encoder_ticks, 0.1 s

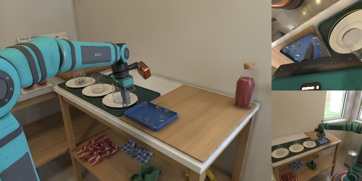R joints -15 -7 109 -5 73 38, 582 115 82, 10 -6 -99, 37 93 -2, 21. Camera -60 -451 500, 72 57 -40, 61 -79 -4
1883,1963,3293,1989,2881,2477,21

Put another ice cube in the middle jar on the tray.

1803,1997,3238,1987,2930,2525,18
